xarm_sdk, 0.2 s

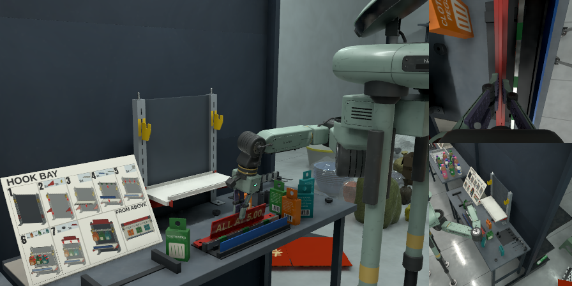R 589 72 72, 18 0 -98, -98 0 -18, 5. Base. Camera -328 1067 575, 71 -68 -19, -69 -72 0
arm.set_servo_cartesian([589.0, 72.4, 71.6, -169.7, -0.2, -90.2])
arm.set_gripper_position(33)
base.move(0.0, 0.0, 0.0)

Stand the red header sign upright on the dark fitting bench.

arm.set_servo_cartesian([594.9, 74.6, 81.6, -173.3, -0.5, -90.1])
arm.set_gripper_position(0)
base.move(0.0, -0.1, 0.0)
